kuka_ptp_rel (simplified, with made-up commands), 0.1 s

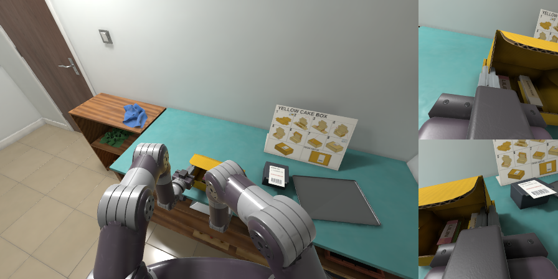R joints -36 44 49 92 58 -82 5, 488 -108 928, 91 -37 -19, -38 -92 -1, 6. L joints -1 57 30 98 -21 -85 -2, 568 102 921, 91 -37 -17, -38 -93 0, 2. Torso joints 752. Base. Camera 24 4 1632, 72 2 -69, 3 -100 0

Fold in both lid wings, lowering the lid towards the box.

R: PTP_REL {A1 -0.41, A2 2.50, A3 0.32, A4 -2.13, A5 0.43, A6 -2.30, A7 0.58}
R: GRIP(0.0)
L: PTP_REL {A1 0.10, A2 2.33, A3 0.47, A4 -2.06, A5 -0.21, A6 -2.72, A7 -0.37}
L: GRIP(0.2)
